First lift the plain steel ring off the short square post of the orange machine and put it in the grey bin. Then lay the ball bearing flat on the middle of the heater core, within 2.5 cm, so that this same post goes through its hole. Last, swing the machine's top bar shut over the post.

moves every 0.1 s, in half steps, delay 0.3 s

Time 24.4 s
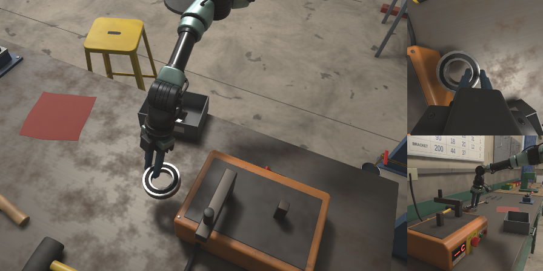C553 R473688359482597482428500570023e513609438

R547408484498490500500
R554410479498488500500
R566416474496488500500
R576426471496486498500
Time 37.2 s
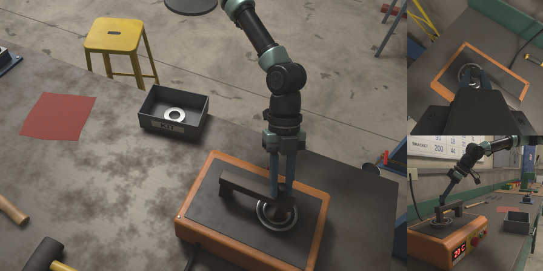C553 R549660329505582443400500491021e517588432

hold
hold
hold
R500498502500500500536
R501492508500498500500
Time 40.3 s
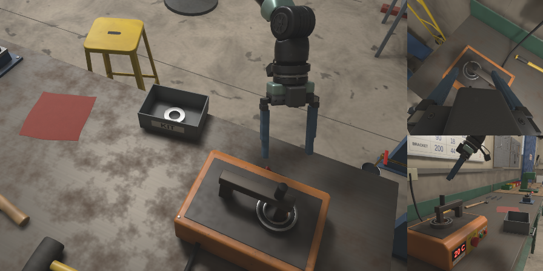C553 R548636339506582443401500489080e515580445

done
